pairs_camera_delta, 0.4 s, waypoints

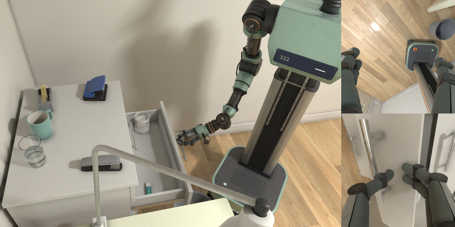R 54 144 1413, -88 45 13, -40 -58 -71, 13, tips 0 -16 145, 12 14 146, -12 15 146. L 668 207 870, -7 72 69, -85 -40 33, 126, tips 0 75 145, 12 -74 147, -12 -74 147. Camera 1155, 7 -72 -69

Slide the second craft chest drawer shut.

R: position x=-25 y=+2 z=-5 rotation rx=+0.0 ry=+0.1 rz=-0.1 grip=-1 thumb thumb_x=+0 thumb_y=+0 thumb_z=+0 index index_x=+0 index_y=+1 index_z=+0 middle middle_x=+0 middle_y=-1 middle_z=+0 | L: position x=+0 y=+0 z=+0 rotation rx=+0.0 ry=+0.0 rz=+0.0
